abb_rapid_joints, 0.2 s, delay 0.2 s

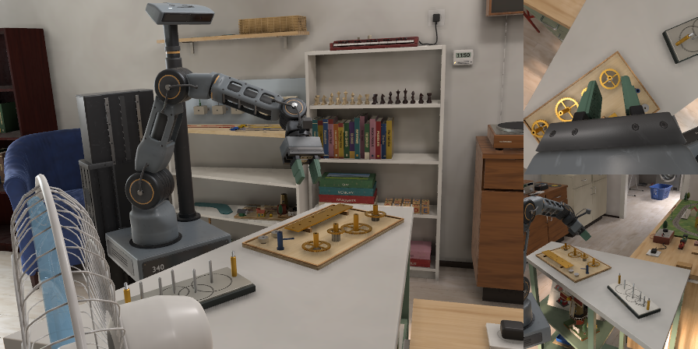R joints -41 14 97 -46 57 -104, 507 241 191, 62 -26 -74, -26 -96 11, 34. Torso joints 360. Base. Camera 1493 -548 512, -81 53 -24, 56 83 -5
MoveAbsJ [-41.2,14.3,96.9,-45.9,56.8,-104.2], vmax, fine, tool0;
g_MoveTo 33.8;
Set_torso [359.8];
Set_base [0.0,0.0,0.0];

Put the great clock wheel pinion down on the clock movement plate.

MoveAbsJ [-46.5,21.8,89.5,-39.1,46.7,-115.4], vmax, fine, tool0;
